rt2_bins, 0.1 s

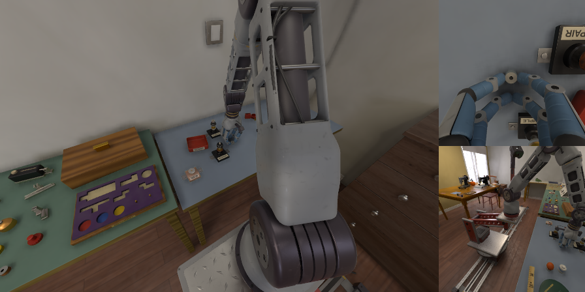R 777 -198 18, 0 -1 -100, 1 100 -1, 17, tips 18 -17 147, 18 16 147, -18 7 145, -18 -7 144. Base. Head -31 45. Camera 306 149 549, 61 -36 -71, -51 -86 0

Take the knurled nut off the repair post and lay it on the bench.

0 128 128 128 128 128 128 218 128 128 128 128 129 128 128 129 128 128 127 128 128 128 128 128 128
